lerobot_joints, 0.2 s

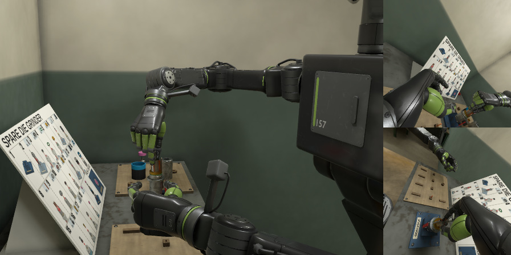R joints 82 74 -81 110 104 -58 -25, 438 -269 142, -2 0 -100, 55 84 -1, 8, tips 15 30 124, 16 63 125, 7 44 66, -10 42 59, -22 40 53. L joints 38 34 -52 97 123 -19 17, 499 -26 162, -18 -98 0, -98 18 0, 25, tips 15 -19 124, 15 -74 125, 7 -43 74, -10 -40 66, -21 -39 59. Torso joints 442. Base. Camera 651 616 415, -33 -92 -20, -94 33 2
{"right_j1.pos": 82.4, "right_j2.pos": 74.2, "right_j3.pos": -81.4, "right_j4.pos": 110.3, "right_j5.pos": 103.6, "right_j6.pos": -58.3, "right_j7.pos": -24.8, "right_grip.pos": 8, "right_thumb_x.pos": 15.3, "right_thumb_y.pos": 30.5, "right_thumb_z.pos": 124.0, "right_index_x.pos": 15.6, "right_index_y.pos": 62.7, "right_index_z.pos": 125.0, "right_middle_x.pos": 6.7, "right_middle_y.pos": 43.6, "right_middle_z.pos": 66.4, "right_ring_x.pos": -9.7, "right_ring_y.pos": 42.0, "right_ring_z.pos": 59.1, "right_little_x.pos": -21.5, "right_little_y.pos": 40.4, "right_little_z.pos": 53.4, "left_j1.pos": 37.5, "left_j2.pos": 34.3, "left_j3.pos": -52.2, "left_j4.pos": 96.6, "left_j5.pos": 123.3, "left_j6.pos": -18.6, "left_j7.pos": 17.0, "left_grip.pos": 26, "left_thumb_x.pos": 15.0, "left_thumb_y.pos": -19.2, "left_thumb_z.pos": 124.3, "left_index_x.pos": 14.8, "left_index_y.pos": -74.4, "left_index_z.pos": 125.4, "left_middle_x.pos": 6.6, "left_middle_y.pos": -43.2, "left_middle_z.pos": 73.9, "left_ring_x.pos": -9.9, "left_ring_y.pos": -39.9, "left_ring_z.pos": 65.9, "left_little_x.pos": -21.2, "left_little_y.pos": -39.4, "left_little_z.pos": 59.1, "t1.pos": 442.4, "forward.pos": 0.0, "left.pos": 0.0, "turn_left.pos": 0.0}

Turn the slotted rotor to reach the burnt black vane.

{"right_j1.pos": 82.9, "right_j2.pos": 76.5, "right_j3.pos": -82.1, "right_j4.pos": 116.2, "right_j5.pos": 92.3, "right_j6.pos": -55.2, "right_j7.pos": -5.2, "right_grip.pos": 0, "right_thumb_x.pos": 15.3, "right_thumb_y.pos": 34.0, "right_thumb_z.pos": 123.0, "right_index_x.pos": 16.2, "right_index_y.pos": 58.2, "right_index_z.pos": 124.0, "right_middle_x.pos": 6.6, "right_middle_y.pos": 43.6, "right_middle_z.pos": 67.2, "right_ring_x.pos": -9.9, "right_ring_y.pos": 41.3, "right_ring_z.pos": 59.7, "right_little_x.pos": -21.3, "right_little_y.pos": 40.4, "right_little_z.pos": 53.2, "left_j1.pos": 37.5, "left_j2.pos": 34.3, "left_j3.pos": -52.2, "left_j4.pos": 96.7, "left_j5.pos": 123.3, "left_j6.pos": -18.6, "left_j7.pos": 17.0, "left_grip.pos": 25, "left_thumb_x.pos": 14.9, "left_thumb_y.pos": -18.5, "left_thumb_z.pos": 124.3, "left_index_x.pos": 14.9, "left_index_y.pos": -75.0, "left_index_z.pos": 125.6, "left_middle_x.pos": 6.6, "left_middle_y.pos": -43.2, "left_middle_z.pos": 74.0, "left_ring_x.pos": -9.9, "left_ring_y.pos": -39.8, "left_ring_z.pos": 65.9, "left_little_x.pos": -20.9, "left_little_y.pos": -39.5, "left_little_z.pos": 59.1, "t1.pos": 442.4, "forward.pos": 0.0, "left.pos": 0.0, "turn_left.pos": 0.0}
